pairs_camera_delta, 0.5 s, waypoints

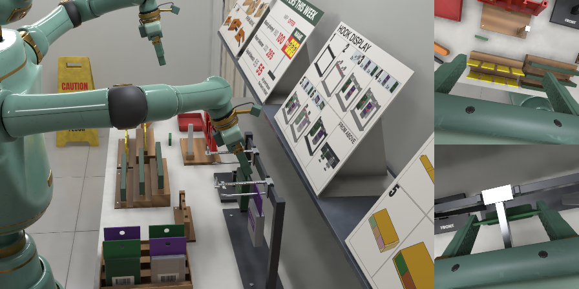R 71 46 1381, 38 81 45, 15 43 -89, 83. L -183 -290 1728, 21 87 45, 14 43 -89, 110. Base. Camera 856, 4 -90 -43

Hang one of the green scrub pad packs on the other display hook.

R: position x=+1 y=+2 z=+1 rotation rx=+0.0 ry=+0.0 rz=-0.1 grip=-4 | L: position x=+0 y=+0 z=+0
